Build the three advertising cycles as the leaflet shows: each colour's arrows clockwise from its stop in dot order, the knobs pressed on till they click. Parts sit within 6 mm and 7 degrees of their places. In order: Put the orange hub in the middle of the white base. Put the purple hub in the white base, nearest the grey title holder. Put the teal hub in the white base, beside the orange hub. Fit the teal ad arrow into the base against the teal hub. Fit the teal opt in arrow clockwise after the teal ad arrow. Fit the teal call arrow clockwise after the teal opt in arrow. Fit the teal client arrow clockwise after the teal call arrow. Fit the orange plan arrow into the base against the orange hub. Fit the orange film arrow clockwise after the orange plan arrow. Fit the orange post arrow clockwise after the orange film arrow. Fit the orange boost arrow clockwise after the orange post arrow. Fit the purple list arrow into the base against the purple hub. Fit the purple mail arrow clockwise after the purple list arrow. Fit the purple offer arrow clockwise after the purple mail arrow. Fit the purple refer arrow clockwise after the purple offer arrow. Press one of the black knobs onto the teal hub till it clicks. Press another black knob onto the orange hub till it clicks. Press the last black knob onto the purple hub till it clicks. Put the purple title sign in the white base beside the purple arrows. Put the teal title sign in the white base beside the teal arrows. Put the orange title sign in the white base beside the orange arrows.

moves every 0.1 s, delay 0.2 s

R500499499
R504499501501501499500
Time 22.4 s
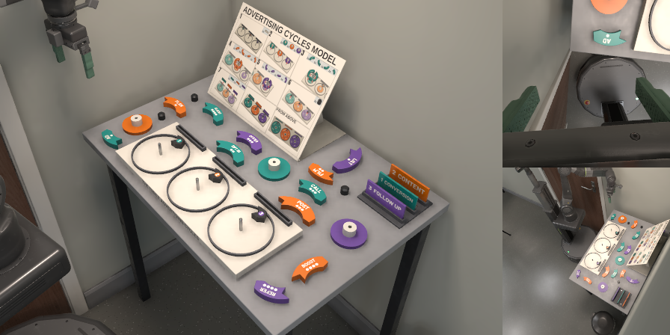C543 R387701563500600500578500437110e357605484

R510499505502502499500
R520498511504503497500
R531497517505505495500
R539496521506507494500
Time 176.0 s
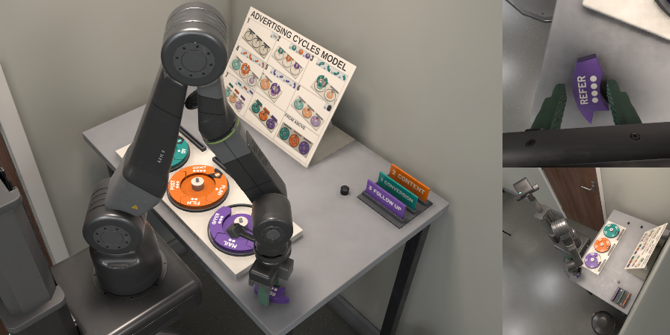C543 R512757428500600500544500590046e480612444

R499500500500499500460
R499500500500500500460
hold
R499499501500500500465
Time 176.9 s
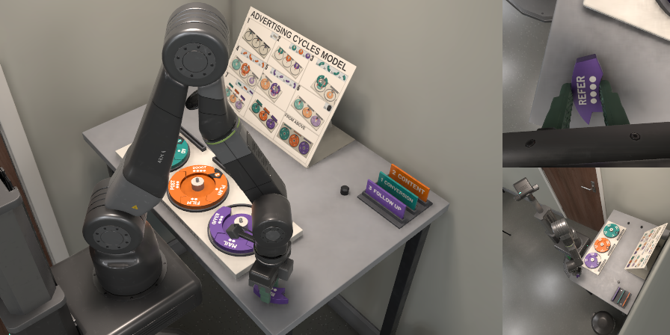C543 R512757428500600500543500590030e481613444

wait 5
R499499501
hold
hold
hold
R499490500
R498478501500501500500
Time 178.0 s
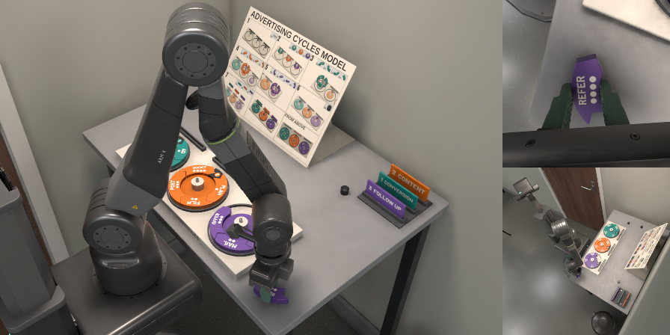C543 R512757428500600500543500590030e481613444

R497466505500506500500
R497460510500513500500
R495467518500524500500
R493480524500534500500
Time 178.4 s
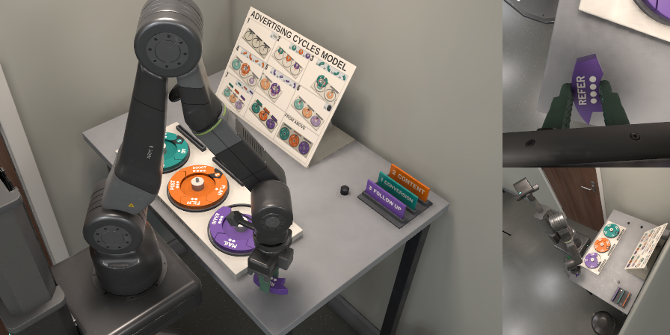C543 R511747430500600500549500587030e471608444

R492492528500539500500
R492498530501540500500
R492500530501541500500
R492500529501541500500
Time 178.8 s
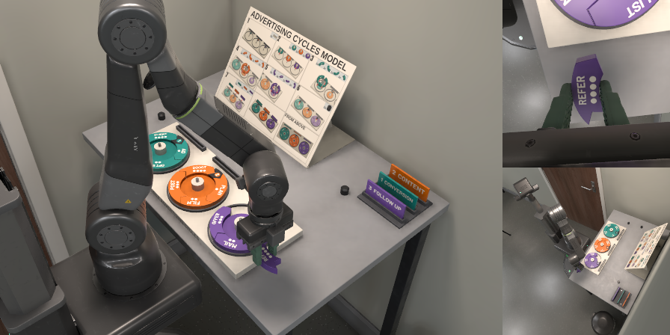C543 R508739440500600499585500553030e457604447

R491500529501541500500
R492499530501541500500
R492499530501541501500
R492500530501541501500
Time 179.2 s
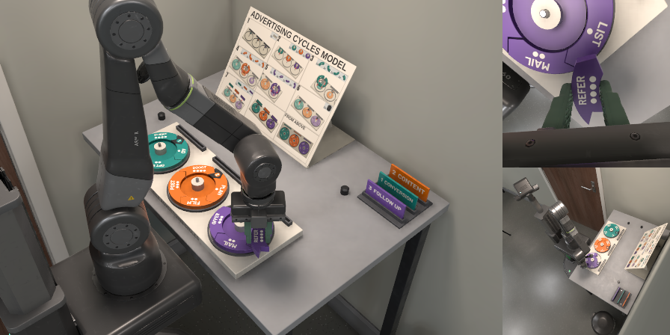C543 R505739452500600500600499496030e453604450

R492500529500542500500
R492500529500542500500
R492499530501541500500
R493499530501541500500
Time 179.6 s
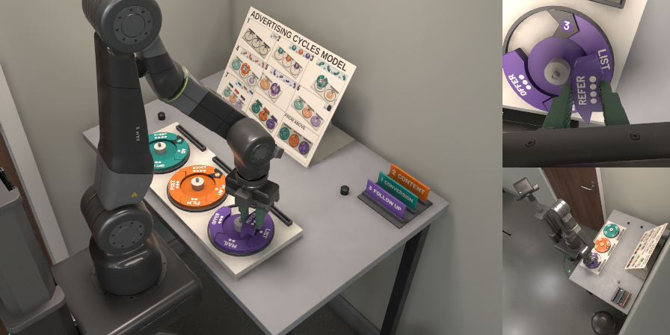C543 R502739465500600499580499439030e451604453

R493500529501541500500
R492501527501539500500
R493507524501534500500
R495513520501528500500
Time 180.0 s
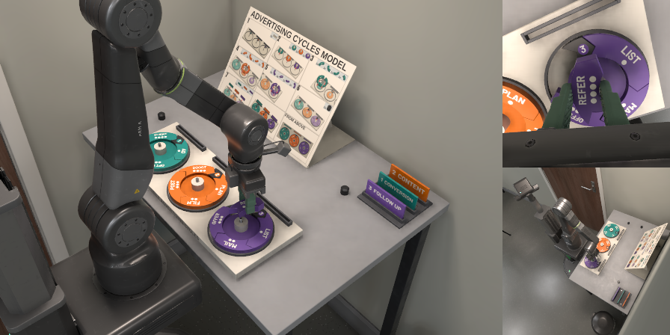C543 R499739478500600500531500405030e450604457

R497514514500519500500
R498511508500511500500
R498506503501505500500
hold
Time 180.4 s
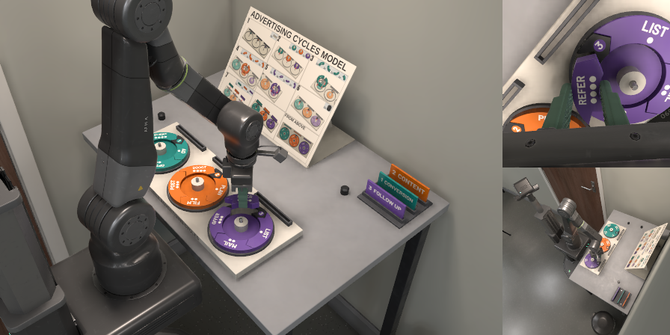C543 R497744485501600500496500400030e453606464

hold
hold
hold
hold
R500500499
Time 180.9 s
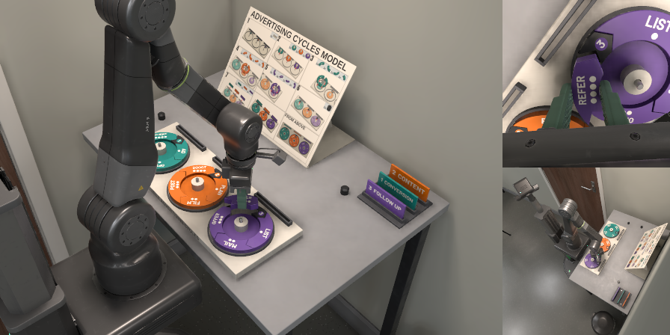C543 R496745486500600500493501400030e455606465

R501500499
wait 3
R498501500
R498503500500499500500
R499506500
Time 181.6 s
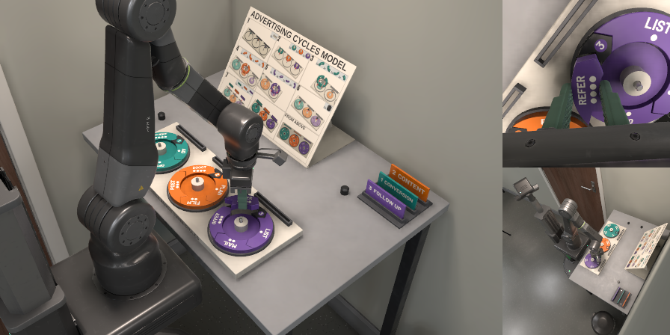C543 R497745486500600500494501400030e455606465

R499509500
R499509500
R500507500
R500504499
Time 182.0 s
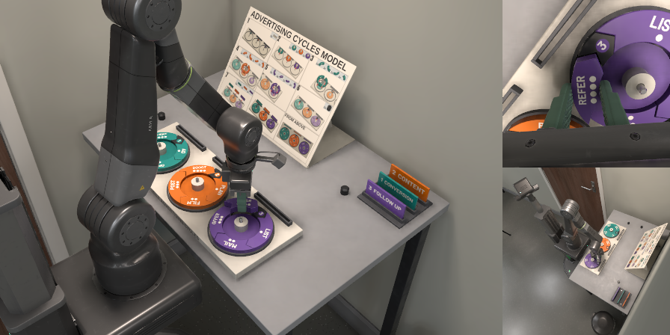C543 R496748486500600500494500400030e457607467

R500503499
R500504499
R500505500
hold
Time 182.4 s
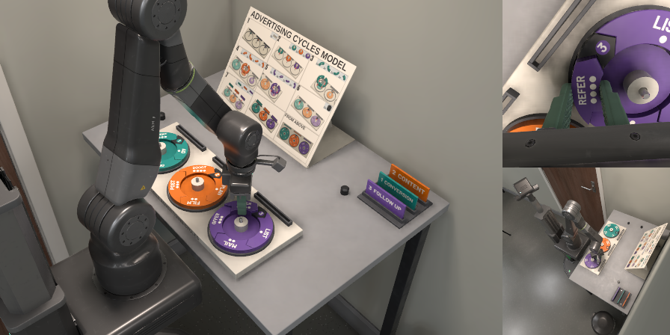C543 R496750486500600500494500400030e459608469

hold
hold
R499500500500500500512
hold
hold
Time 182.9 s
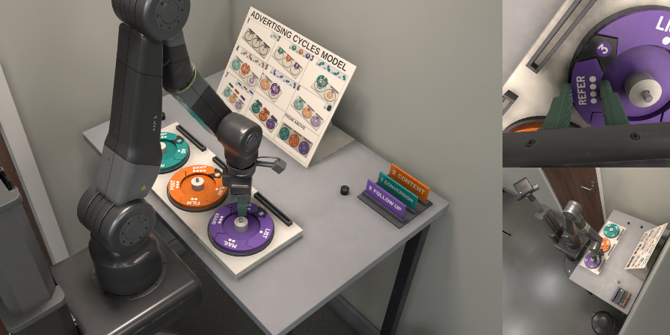C543 R496751486500600500494500400030e460609471

R500500499
R500495499
R500485499
R498482504500501500500
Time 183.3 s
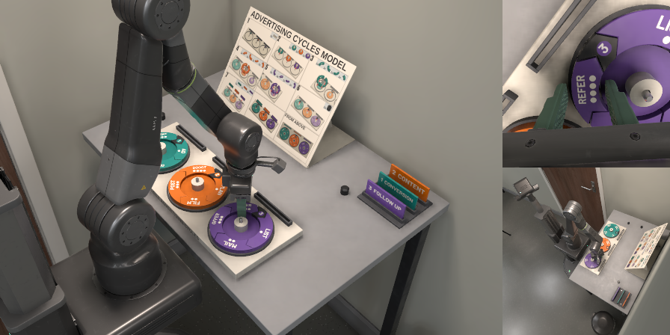C543 R496751486500600500494500400042e460609471

R495488513500502500500
R491495528500504500497
R486499544500506500500
R482500554500507500500
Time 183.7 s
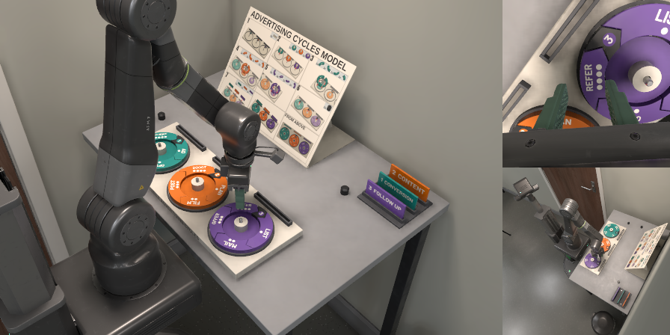C543 R495746489501600500492500400042e455607467

R481500559500508501500
R481500560501509501500
R481500560501509500500
R480499560501509500500
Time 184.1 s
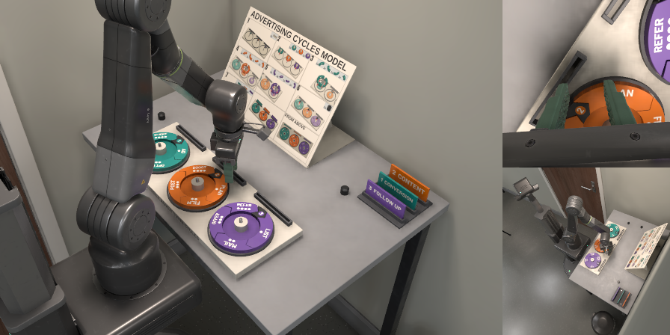C543 R488746513500600499481499402039e452609476

R480499560501509501500
R481500560501508501500
R481500560501508500500
R481500560501509500500
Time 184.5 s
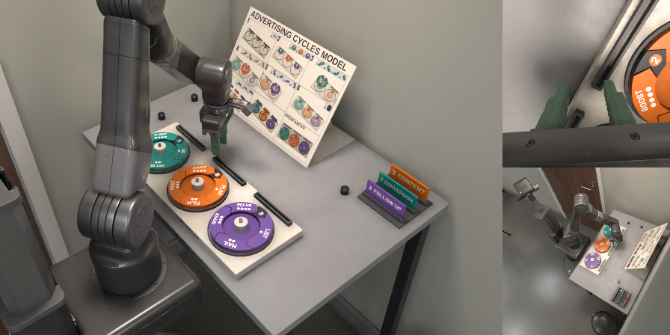C543 R479746538500600500468500405039e448613489

R481499560501509500500
R481499559501509501500
R481499559501509501500
R481500559501508500500
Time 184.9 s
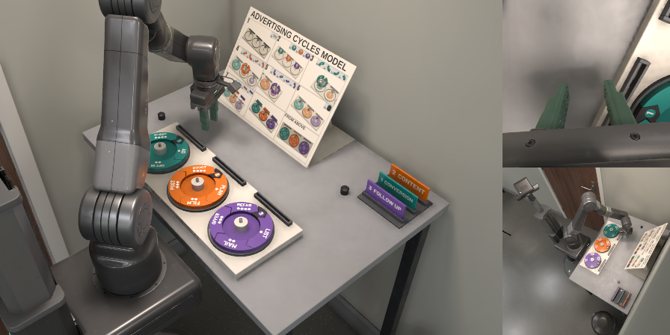C543 R471746564501600500456500410039e444621503

R481500559501508500500
R482499558501509500500
R482499556501509500500
R485499547500507500500
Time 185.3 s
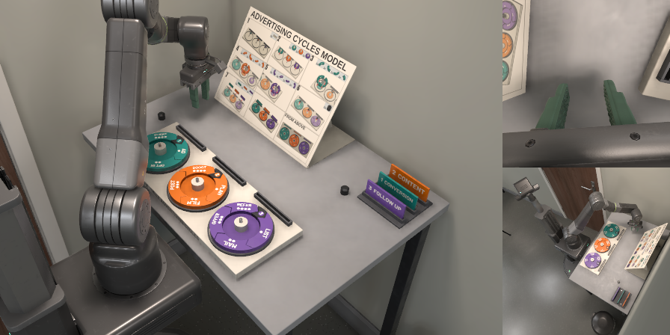C543 R463746590500600500445500416039e441631516

R489499533500505500500
R494499518
R497498506
hold
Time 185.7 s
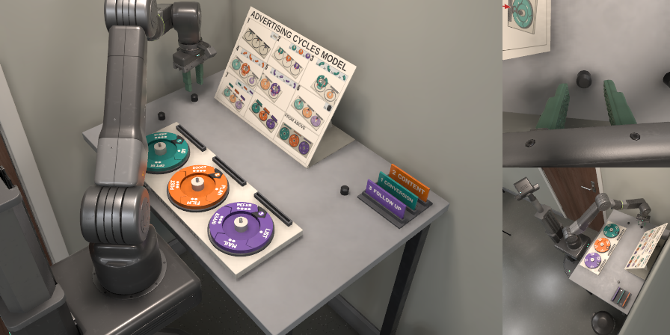C543 R457746608500600499437500422039e437643528

R500499499
hold
R500499499
hold
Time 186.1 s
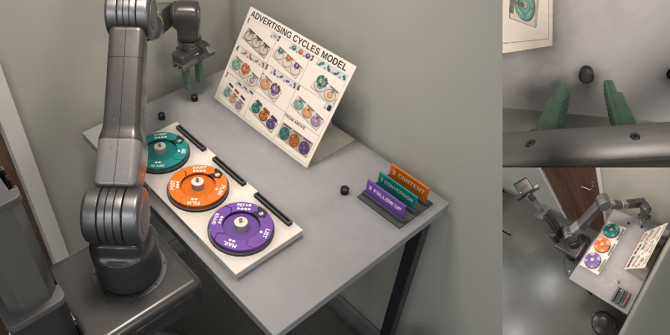C543 R457746609500600499437500422039e437645529

R500497498
hold
hold
hold
R500506499
